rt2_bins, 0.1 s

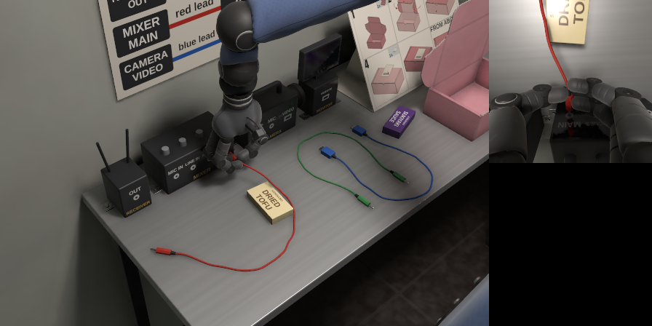R 789 6 42, 5 1 -100, -7 100 0, 0, tips 0 -15 158, 15 5 160, -15 12 160. Base. Camera -38 435 903, 64 -35 -68, -48 -88 0

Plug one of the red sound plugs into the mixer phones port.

0 124 128 128 128 128 128 255 128 128 128 128 128 128 128 128 128 128 128 128
